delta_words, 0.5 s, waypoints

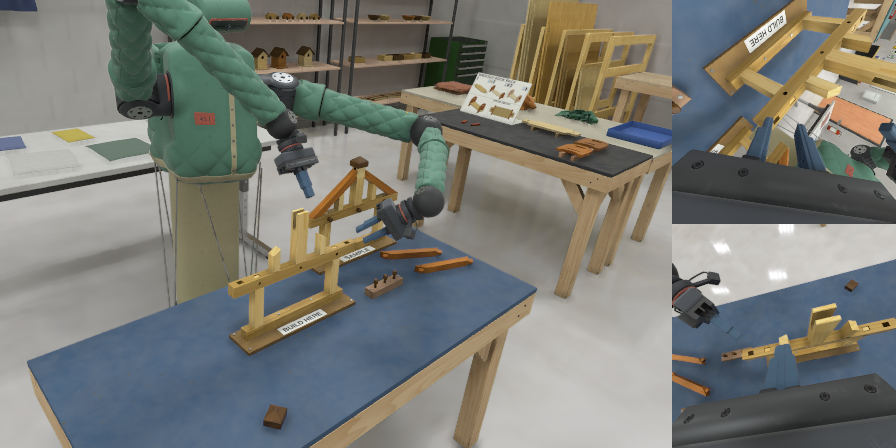R -31 549 1307, 43 77 -46, -74 0 -68, 0. L 133 671 1324, -80 59 8, -59 -80 -5, 31. Base. Camera 1651, 3 44 90, 100 -8 0

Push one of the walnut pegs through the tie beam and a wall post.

R right 25 down 123 away 26 tipnear 10 tipright 10 L right 66 down 43 away 63 tipnear 28 cw 3 tipright 2 B500500500
